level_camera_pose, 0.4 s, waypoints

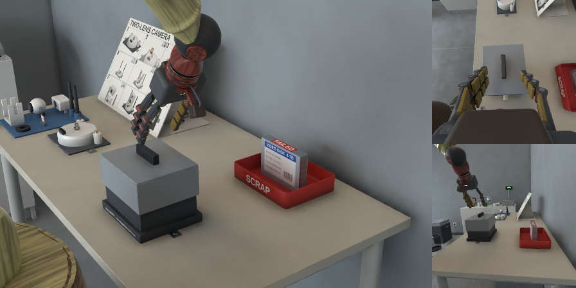R -130 492 1172, -34 81 48, 83 1 56, 74. Camera 728, -1 41 91, 100 2 0
R468623543466581548583501556074

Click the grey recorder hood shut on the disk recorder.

R472614538466581548582501557128
